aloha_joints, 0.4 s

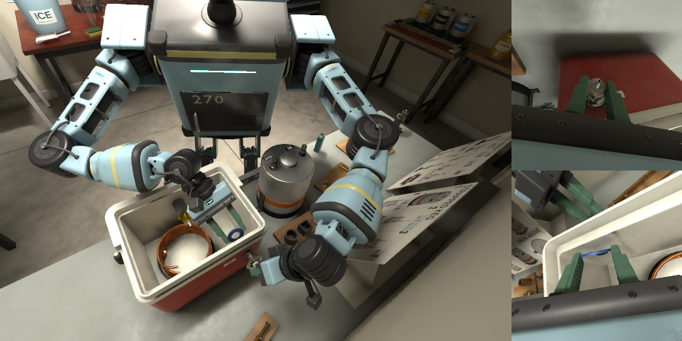R joints 85 31 -81 117 39 -59 71, 485 21 951, 49 55 -68, 45 -83 -34, 42. L joints 103 22 -97 60 121 -74 -127, 567 85 910, -24 -46 -86, 41 -85 34, 25. Torso joints 457. Base. Camera 780 22 1542, -64 9 -76, 7 100 6
[1.801, 0.375, -1.693, 1.051, 2.104, -1.293, -2.214, 0.23, 1.483, 0.533, -1.409, 2.046, 0.673, -1.021, 1.233, 0.38, 0.457, 0.000, 0.000, 0.000]

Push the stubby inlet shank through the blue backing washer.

[1.776, 0.355, -1.670, 0.982, 2.149, -1.339, -2.243, 0.00, 1.550, 0.529, -1.431, 2.021, 0.919, -1.065, 1.140, 0.29, 0.457, 0.000, 0.000, 0.000]
